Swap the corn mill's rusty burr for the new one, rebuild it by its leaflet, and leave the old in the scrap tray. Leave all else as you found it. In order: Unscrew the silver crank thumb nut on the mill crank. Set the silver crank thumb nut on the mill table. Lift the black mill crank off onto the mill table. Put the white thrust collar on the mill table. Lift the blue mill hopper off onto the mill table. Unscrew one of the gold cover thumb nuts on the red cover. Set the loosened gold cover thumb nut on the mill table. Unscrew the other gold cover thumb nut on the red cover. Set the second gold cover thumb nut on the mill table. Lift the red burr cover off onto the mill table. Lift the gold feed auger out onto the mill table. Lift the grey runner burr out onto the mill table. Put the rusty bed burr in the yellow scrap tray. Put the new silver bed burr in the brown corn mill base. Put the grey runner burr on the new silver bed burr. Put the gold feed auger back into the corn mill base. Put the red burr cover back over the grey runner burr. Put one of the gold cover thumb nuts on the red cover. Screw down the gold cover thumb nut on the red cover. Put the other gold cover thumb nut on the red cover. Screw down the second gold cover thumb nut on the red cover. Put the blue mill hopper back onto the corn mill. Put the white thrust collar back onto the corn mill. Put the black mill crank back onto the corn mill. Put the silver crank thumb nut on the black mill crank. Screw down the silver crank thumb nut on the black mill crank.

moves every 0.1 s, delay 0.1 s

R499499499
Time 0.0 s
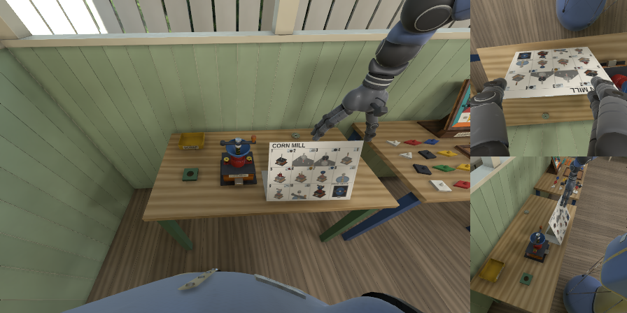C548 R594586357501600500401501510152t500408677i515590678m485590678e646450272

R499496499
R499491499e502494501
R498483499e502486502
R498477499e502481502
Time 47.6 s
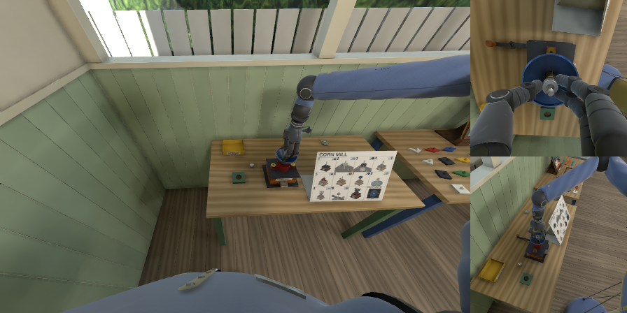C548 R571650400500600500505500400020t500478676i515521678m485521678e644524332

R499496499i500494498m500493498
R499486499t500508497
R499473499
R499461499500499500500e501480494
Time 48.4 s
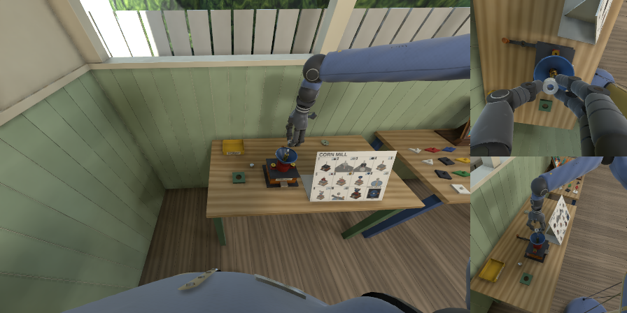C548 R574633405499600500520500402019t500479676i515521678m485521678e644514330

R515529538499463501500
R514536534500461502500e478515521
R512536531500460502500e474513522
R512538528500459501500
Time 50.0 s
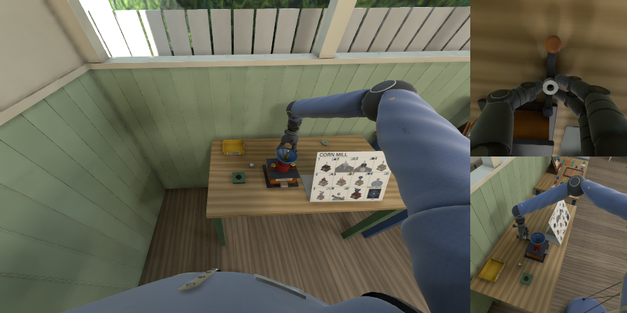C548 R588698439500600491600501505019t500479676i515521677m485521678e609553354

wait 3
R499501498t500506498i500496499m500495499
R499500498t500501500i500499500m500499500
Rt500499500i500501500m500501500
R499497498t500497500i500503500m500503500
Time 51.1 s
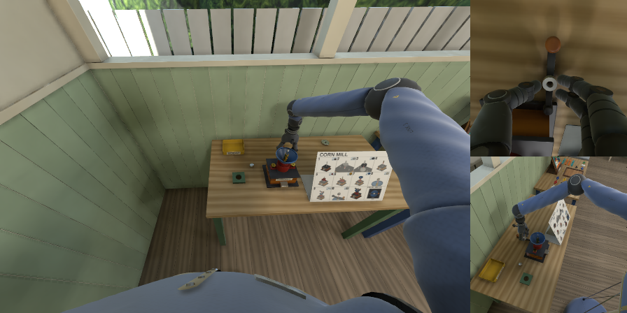C548 R588694438500600492600500505029t500473676i515526677m485526678e611550353

R499454498499501499500t500475500i500526500m500525500
R499454498499504499500t500473500i500528500m500527500
R497450495500515500500t500473500i500528500m500527500
R495446489501527500500t500478500i500522500m500523500
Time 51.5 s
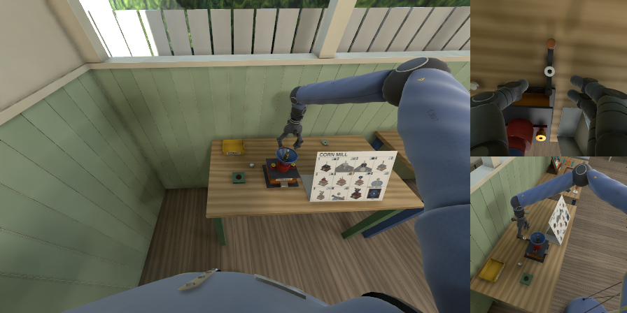C548 R588675438501600492600500502086t500445677i515554678m485553679e615537352

R493448480501536500500t500485500m500514499
R490453473501540500500i500505500
R487463469501540499500
R484472466501539499500t500500499
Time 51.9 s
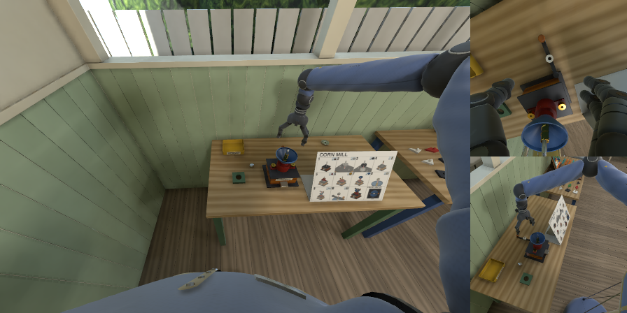C548 R585653431498600496589500455130t500422677i515576678m485575678e630527343

R483480464500538499500
R483483462500538499500
R481490458500537499500
R480497454500536499500
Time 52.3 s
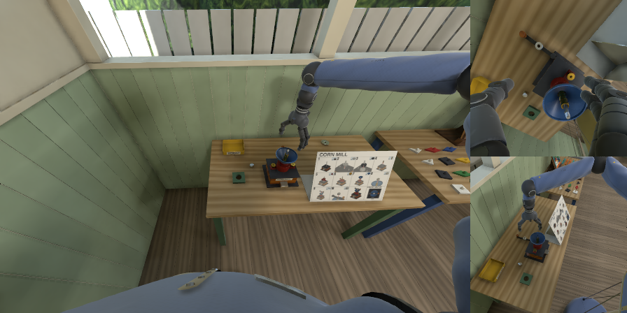C548 R580644419498600499556500417131t500422676i515576678m485576678e641527334

R482506459499530499500e509510494
R487514471499521499500e502503499
R491514484499512500500e497498502
R496507493
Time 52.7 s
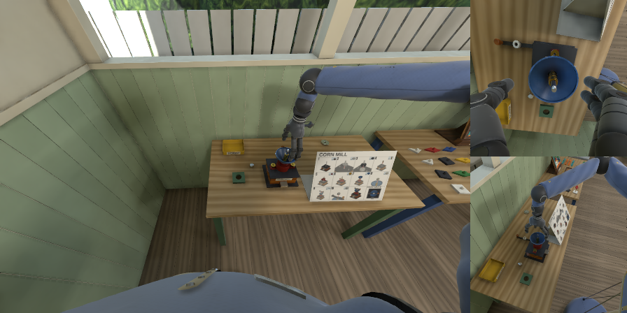C548 R572646401500600501508501400131t500422676i515576678m485576678e646529331

hold
hold
hold
R498506499t500506500i500495500m500494500e496498503
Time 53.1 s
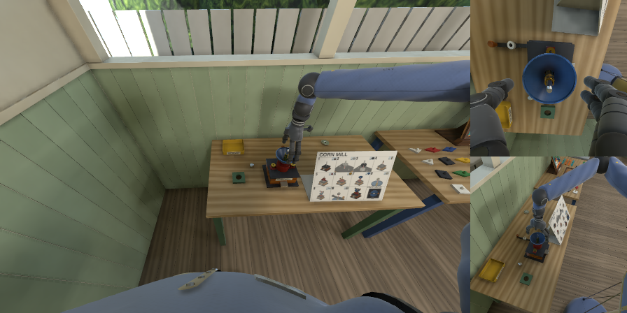C548 R571648399500600500504500400131t500422676i515576678m485576678e646528330

R498514499e493495505
R498515499i500495500m500494500e494500505
R499511499i500495500m500494500e499506502
R500508498t500502500i500495500m500494500e500507501
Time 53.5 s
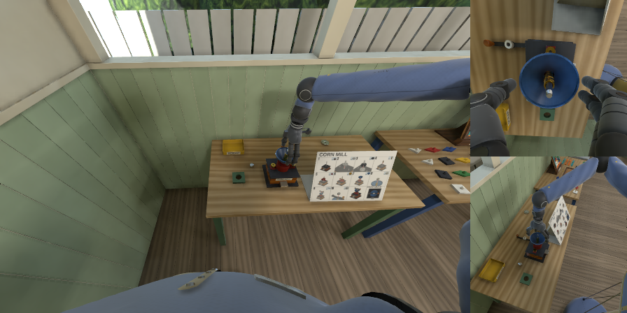C548 R571653399500600500505500400120t500428676i515572678m485570678e644526332

R500504498i500495500m500494500
R499501499t500503500i500495500m500494500
Rt500499500i500495500m500499500
Rt500501501i500499500m500498501
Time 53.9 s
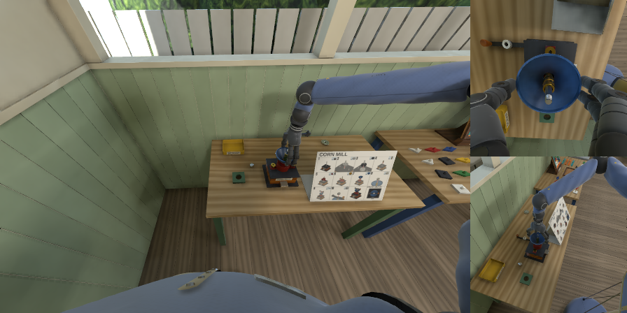C548 R571655399500600500505500400113t500429676i515566678m485565677e644528332

Rt500505501i500497500m500495501
Rt500510502i500495501m500492501
Rt500512501i500492501m500491501
R499496499
R499485499t500512500i500491500m500489500
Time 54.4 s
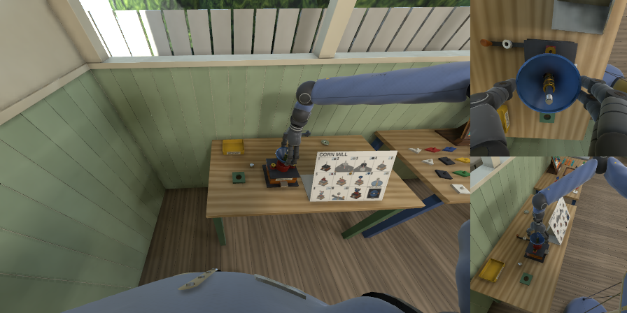C548 R571655399500600500505500400111t500430677i515565678m485564678e644528332

R499471499
R499457499t500511501
R498450498e501474493
R498447499
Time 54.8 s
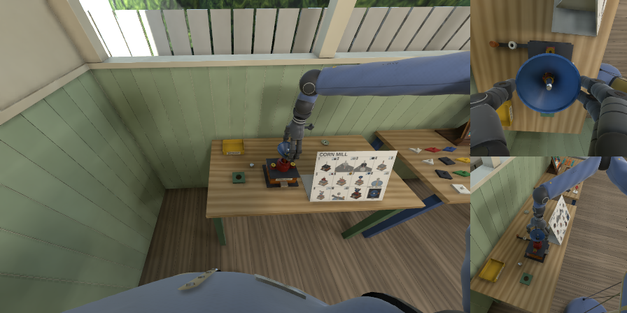C548 R571642399500600501504501400111t500430676i515564678m485563678e645522330

R499448500
R501450501
R505456504e497474493
R519484514e495478496
